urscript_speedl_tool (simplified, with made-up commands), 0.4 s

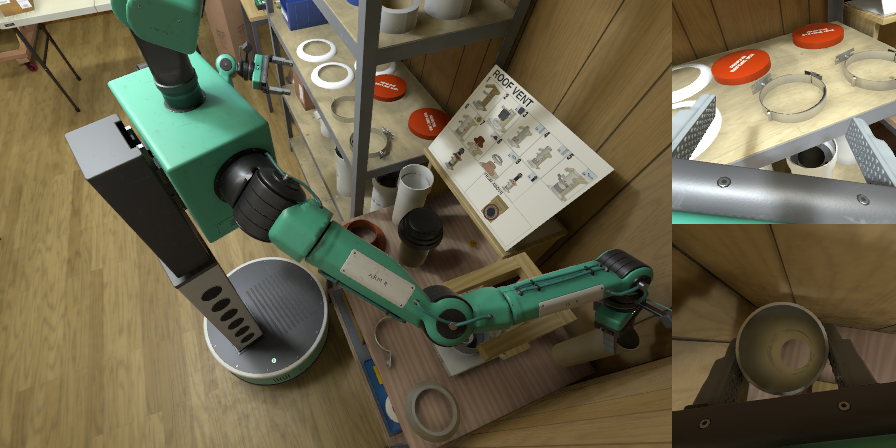R 638 805 217, 36 85 -39, -78 4 -63, 63. L -177 718 1101, 97 24 3, -4 30 -95, 110. Base. Camera 1813, -1 83 55, 100 1 0

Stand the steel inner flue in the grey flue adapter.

right: speedl(in_tool([0.076, 0.007, -0.249, 0.46, -0.26, -0.18]), a=5)
right: rq_move(133)
left: speedl(in_tool([0.000, 0.000, 0.001, 0.00, 0.00, 0.00]), a=5)
left: rq_move(0)
set_base([0.000, 0.000, 0.000])
